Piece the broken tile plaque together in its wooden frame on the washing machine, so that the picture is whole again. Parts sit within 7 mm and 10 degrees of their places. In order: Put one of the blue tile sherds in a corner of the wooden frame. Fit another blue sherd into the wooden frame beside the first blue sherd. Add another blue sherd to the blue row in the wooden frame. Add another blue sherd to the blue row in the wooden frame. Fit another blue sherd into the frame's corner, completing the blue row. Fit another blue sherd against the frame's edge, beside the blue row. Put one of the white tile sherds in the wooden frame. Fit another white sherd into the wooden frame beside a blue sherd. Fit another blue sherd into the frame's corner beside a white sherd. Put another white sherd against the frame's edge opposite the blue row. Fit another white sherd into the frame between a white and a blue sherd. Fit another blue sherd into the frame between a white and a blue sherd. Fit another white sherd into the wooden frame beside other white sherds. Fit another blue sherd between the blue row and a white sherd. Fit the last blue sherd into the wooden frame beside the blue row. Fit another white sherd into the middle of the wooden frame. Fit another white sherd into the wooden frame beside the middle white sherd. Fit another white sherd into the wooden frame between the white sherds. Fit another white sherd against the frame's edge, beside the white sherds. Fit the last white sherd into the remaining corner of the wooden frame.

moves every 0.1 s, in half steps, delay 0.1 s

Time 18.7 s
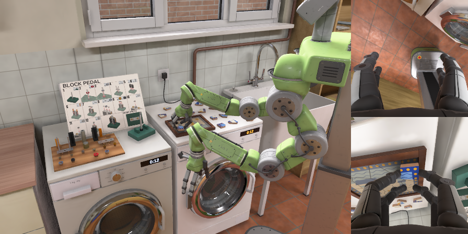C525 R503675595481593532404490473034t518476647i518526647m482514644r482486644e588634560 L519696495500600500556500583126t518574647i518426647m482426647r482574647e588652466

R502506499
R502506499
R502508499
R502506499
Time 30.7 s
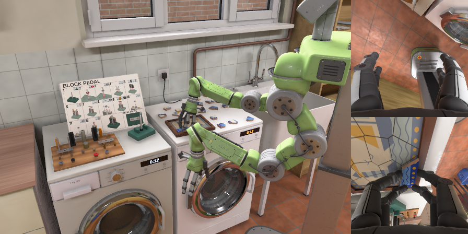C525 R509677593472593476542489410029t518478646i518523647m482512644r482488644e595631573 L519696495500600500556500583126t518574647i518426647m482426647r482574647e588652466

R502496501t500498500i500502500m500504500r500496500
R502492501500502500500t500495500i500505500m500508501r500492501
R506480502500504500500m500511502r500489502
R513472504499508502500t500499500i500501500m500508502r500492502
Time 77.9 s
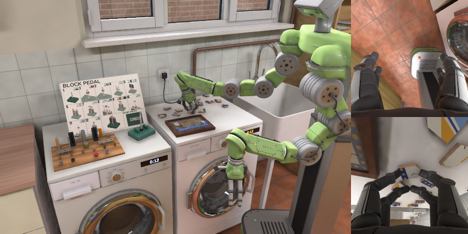C525 R525679660529592526433500575035t518475646i518526646m482508641r482493640e578627615 L557696481500600500506500600126t518574647i518426647m482426647r482574647e631653491

R524460438497444495500t500508499i500489498m500508504r500492504
R531472405498416491500t500509498i500486497m500505502r500495502
R536486385499398489500t500511497i500484496m500500499r500501500e595530421 Le498502499
R537498384499398487500t500512496i500482495m500496498r500505498
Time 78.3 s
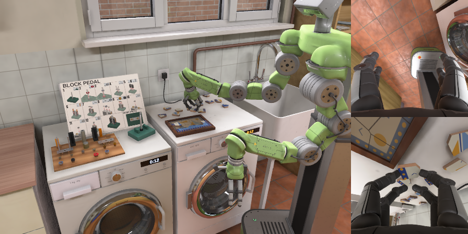C525 R529671646518592536407503537036t518475647i518527647m482514644r482487644e594632601 L557696481500600500506500600126t518574647i518426647m482426647r482574647e631653491

R530502398501412488500t500514496i499480494m500494498r500506498
R521510431500440492500t500515495i499478493m500494498r500506497
R510510463499468496500i499477493m500495498r500505498
R504508487499486498500
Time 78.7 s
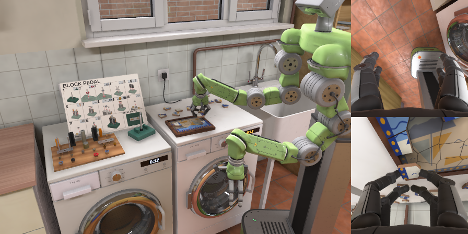C525 R534671630503590542401509487035t518475647i518527647m482509642r482493642e606636594 L557696481500600500506500600126t518574647i518426647m482426647r482574647e631653491

R501504496t500511496i499483495m500503501r500497501
Rt500507498i499488497m500508503r500491503
Ri499488497r500492503
Ri499488497
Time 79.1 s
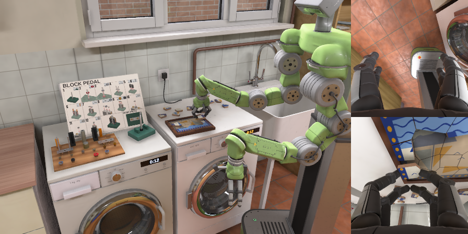C525 R534673628501591542402510481036t518475647i518527647m482510642r482491642e608637593 L557696481500600500506500600126t518574647i518426647m482426647r482574647e631653491

Ri499489498
Ri499489497
hold
Ri499488497
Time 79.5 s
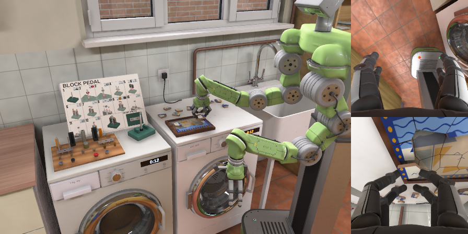C525 R535673628501591542402510481036t518475647i518527647m482515644r482486644e608637594 L557696481500600500506500600126t518574647i518426647m482426647r482574647e631653491

hold
Ri499488497
Ri499488497
Ri499488497
Ri499488497
Ri498488497
Ri498488497
Ri498488497
Ri498488497
Ri498488497
R502502501i498488497
R501504502i498488497
R501508502500502500500i498488497
R502512501i498488497
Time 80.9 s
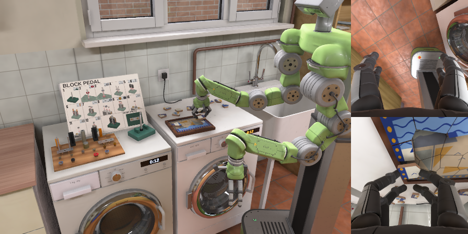C525 R534673628501591542402510481036t518475647i518527647m482515644r482486644e608637594 L557696481500600500506500600126t518574647i518426647m482426647r482574647e631653491

R502514501i498488497
R502512501i498489497
R502508501t501508498i498489497
R504506499i498488497
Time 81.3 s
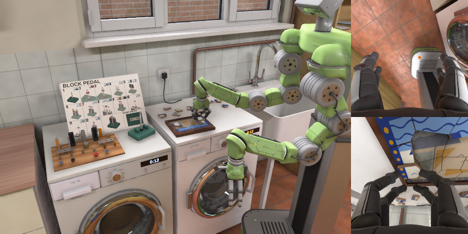C525 R534676628502591542402510482036t518475647i518527647m482515644r482486644e608638594 L557696481500600500506500600126t518574647i518426647m482426647r482574647e631653491

Ri498488497
R505500497t500507498i498491498
R502498499502500501500t500503499i499496499
R502498499t500499500i500501500
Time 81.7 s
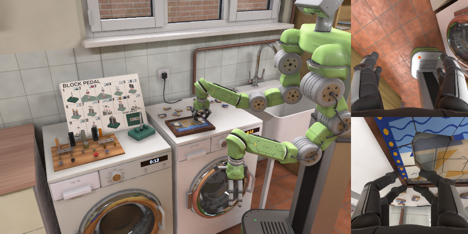C525 R535677628502591542402510482036t519475647i518527647m482515644r482486644e608639594 L557696481500600500506500600126t518574647i518426647m482426647r482574647e631653491

R502498499502500501500i500501500m500502500r500498500
Rt500498500i500502500m500503500r500497500
R502496501t500498500i500502500m500503500r500497500
R502492501t500495500i500505500m500507501r500493501
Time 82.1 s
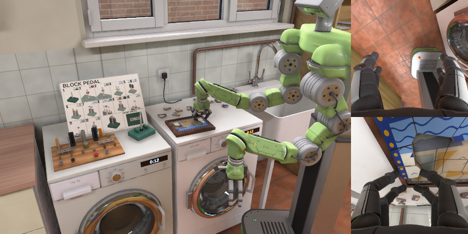C525 R535677628501590543402510482040t519473647i518529647m482517644r482485644e609639593 L557696481500600500506500600126t518574647i518426647m482426647r482574647e631653491

R501482504t500494500i500506500m500513502r500486502
R499474510t499500500i500499500m500508502r500491502
R492468535499502502500m500506501r500493501
R484470566499506504500
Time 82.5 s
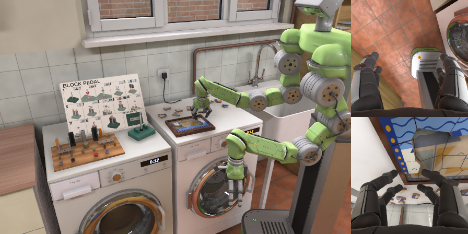C525 R535674629501590543402510482049t519468647i518533647m482527646r482474646e608638594 L557696481500600500506500600126t518574647i518426647m482426647r482574647e631653491

R474480601496510505500r500498500
R467492626496512507500
R465502642498514508500e444484565
R464510644497514510500e447480570
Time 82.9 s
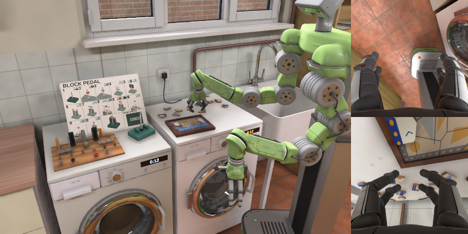C525 R529670647501591541401507488043t518471647i518530647m482529646r482472646e599635601 L557696481500600500506500600126t518574647i518426647m482426647r482574647e631653491

R468516630497512510500e454478568
R473520611500510508500 Le500494500
R481516576500506506500
R491508541
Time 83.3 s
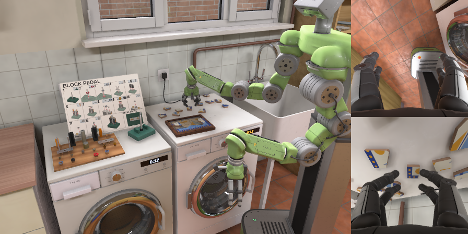C525 R522673674501592539400502497043t518471647i518530647m482529646r482471646e589630615 L557696481500600500506500600126t518574647i518426647m482426647r482574647e631653491

R498504514
R500500500501500502500
hold
R501498498
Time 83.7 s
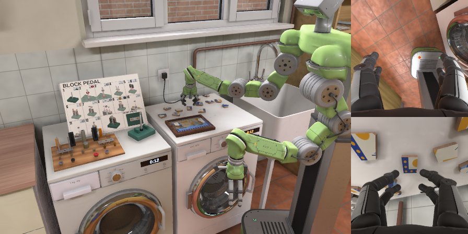C525 R520675680500592539400501499043t518471647i518530647m482529646r482471646e587629619 L557696481500600500506500600126t518574647i518426647m482426647r482574647e631652491

hold
R502508499
R501518498
R501524498502498501500
